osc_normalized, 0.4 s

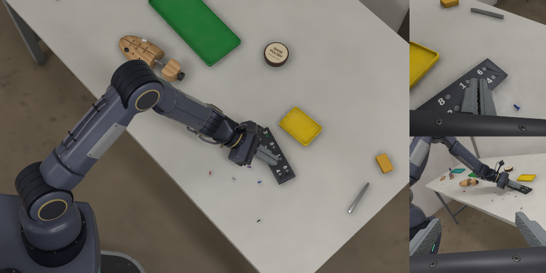R 465 -65 279, -18 94 -28, 96 10 -25, 110. L 590 415 29, 79 -20 -58, -24 -97 0, 2. Camera 511 -207 1767, -6 36 -93, 99 11 -2

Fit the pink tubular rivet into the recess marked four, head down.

[0.000, 0.000, 0.000, 0.000, 0.000, 0.000, -1.00, 0.001, -0.001, 0.020, 0.000, 0.000, 0.000, 0.94]
